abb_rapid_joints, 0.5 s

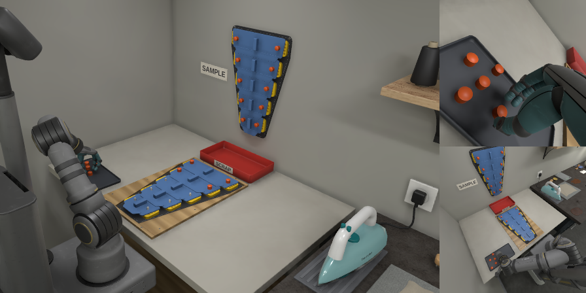R joints -104 31 -37 93 -22 52 86, 277 430 30, 0 0 -100, 100 -2 0, 26, tips 13 20 105, 18 58 106, 4 59 105. Torso joints 483. Base. Camera -379 -830 809, 66 60 -44, 69 -73 4
MoveAbsJ [-103.8,31.2,-37.0,93.4,-21.9,51.9,86.1], vmax, fine, tool0;
g_MoveTo 26.4;
Set_thumb [12.7,19.8,104.7];
Set_index [17.5,58.5,105.6];
Set_middle [3.5,59.1,105.5];
Set_torso [482.7];
Set_base [0.0,0.0,0.0];

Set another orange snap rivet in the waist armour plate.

MoveAbsJ [-103.8,32.1,-36.8,94.4,-22.0,50.2,87.2], vmax, fine, tool0;
g_MoveTo 7.9;
Set_thumb [12.8,29.1,104.7];
Set_index [17.5,47.1,105.7];
Set_middle [3.5,48.7,105.5];
Set_base [-0.1,0.0,0.0];
